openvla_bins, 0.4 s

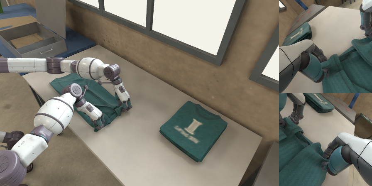R -257 188 1095, -2 74 68, 86 35 -36, 10, tips 22 45 152, 29 74 153, 6 76 153. L -111 96 1203, -3 74 67, -70 -50 51, 7, tips 22 -48 150, 30 -76 153, 6 -76 152. Base. Camera 1709, 3 -74 -68

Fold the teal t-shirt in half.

128 128 128 128 128 128 51 127 124 129 129 131 129 128 129 129 128 128 128 128 128 128 0 126 138 132 128 122 130 128 127 129 128 128 128
